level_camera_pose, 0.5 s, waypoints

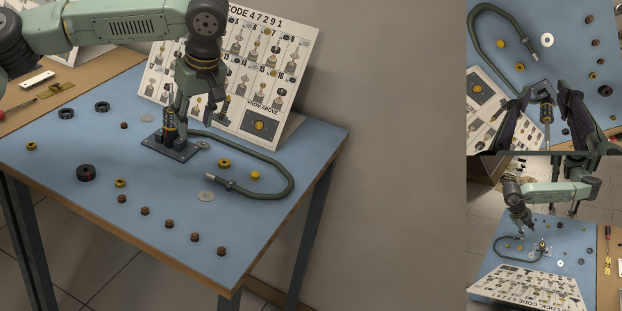R -36 544 809, -7 99 14, -88 1 -48, 48. Base. Camera 679, 5 61 79, 100 -8 0
R491636452493599514412501452048 B500500500

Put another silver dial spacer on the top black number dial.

R500652439507596527403500525048
